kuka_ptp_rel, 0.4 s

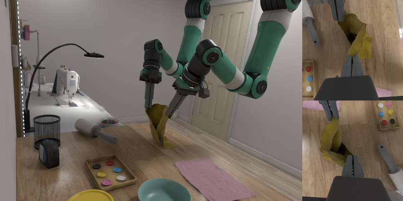R joints -14 6 115 -161 100 125, 335 -33 142, 24 40 -89, 95 -27 14, 1. L joints -4 6 116 -153 109 104, 311 74 142, 13 -44 -89, -99 0 -15, 2. Torso joints 555. Base. Camera 759 642 352, -53 -82 -23, -85 52 9

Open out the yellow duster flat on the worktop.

R: PTP_REL {A1 4.80, A2 5.83, A3 0.55, A4 -0.17, A5 0.89, A6 1.56}
R: GRIP(0.2)
L: PTP_REL {A1 2.74, A2 10.33, A3 -5.40, A4 3.20, A5 0.67, A6 -1.43}
L: GRIP(1.9)
